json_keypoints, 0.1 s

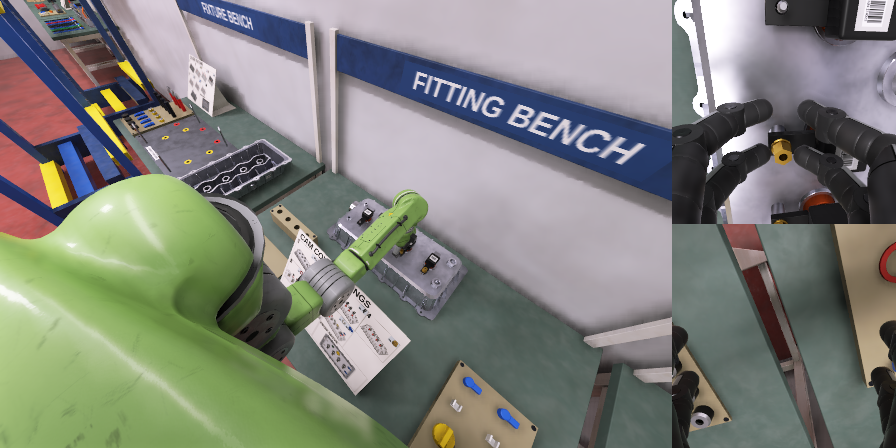R 147 -494 167, 0 0 -100, 42 91 0, 126, tips 18 -74 147, 18 74 147, -18 74 147, -18 -74 147. L 564 130 102, 14 -2 -99, 98 -14 14, 16, tips 18 16 147, 18 -16 147, -18 -17 147, -18 15 146. Base. Head 38 53. Camera 91 45 805, 47 37 -80, 61 -79 0
{"right": {"points": [147.3, -493.5, 287.3, 116.3, -560.1, 167.5, 178.3, -427.8, 167.1], "thumb": [18.4, -73.8, 146.7], "index": [18.4, 73.7, 146.7], "middle": [-18.4, 73.7, 146.7], "ring": [-18.4, -73.7, 146.7]}, "left": {"points": [546.9, 132.2, 220.8, 581.4, 127.3, 104.5, 546.1, 132.2, 99.4], "thumb": [18.5, 16.3, 146.8], "index": [18.4, -15.8, 146.7], "middle": [-18.4, -17.3, 147.0], "ring": [-18.4, 15.5, 145.9]}, "base": [0.0, 0.0, 0.000], "head": [0.662, 0.925]}

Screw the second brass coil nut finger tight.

{"right": {"points": [147.2, -493.7, 287.2, 116.3, -560.3, 167.5, 178.3, -428.0, 167.0], "index": [18.4, 73.6, 146.7], "middle": [-18.4, 73.6, 146.7]}, "left": {"points": [542.9, 130.9, 220.1, 577.9, 130.7, 103.9, 541.6, 127.7, 98.8], "thumb": [18.5, 16.5, 146.8], "index": [18.4, -16.3, 146.9], "middle": [-18.4, -17.5, 146.7], "ring": [-18.4, 17.0, 146.2]}, "head": [0.659, 0.924]}
